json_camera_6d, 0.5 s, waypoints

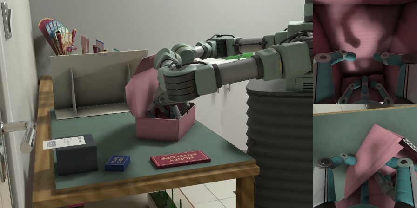R 67 46 1531, -14 99 3, -32 -1 -95, 39, tips 0 -29 132, 22 15 132, -23 13 132. L 36 74 1444, -1 93 38, -99 5 -16, 75, tips 0 30 133, 26 -15 132, -66 -38 146. Base. Camera 439, -4 -97 -23
{"right": {"position": [0.067, 0.046, 1.531], "rotation": [0.938, 0.141, -0.315, -0.317, -0.014, -0.948], "gripper": 0.039, "thumb": [0.000, -0.029, 0.132], "index": [0.022, 0.015, 0.132], "middle": [-0.023, 0.013, 0.132]}, "left": {"position": [0.036, 0.074, 1.444], "rotation": [0.169, 0.372, -0.913, -0.986, 0.055, -0.160], "gripper": 0.075, "thumb": [0.000, 0.030, 0.133], "index": [0.026, -0.015, 0.132], "middle": [-0.066, -0.038, 0.146]}, "base": [0.000, 0.000, 0.000]}

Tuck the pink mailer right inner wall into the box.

{"right": {"position": [0.068, 0.047, 1.533], "rotation": [0.939, 0.141, -0.314, -0.316, -0.013, -0.949], "gripper": 0.044, "thumb": [0.000, -0.030, 0.133], "index": [0.025, 0.015, 0.132], "middle": [-0.026, 0.014, 0.132]}, "left": {"position": [0.043, 0.081, 1.465], "rotation": [0.168, 0.372, -0.913, -0.986, 0.053, -0.160], "gripper": 0.078, "thumb": [0.000, 0.031, 0.133], "index": [0.026, -0.015, 0.133], "middle": [-0.070, -0.041, 0.146]}, "base": [0.000, 0.000, 0.000]}
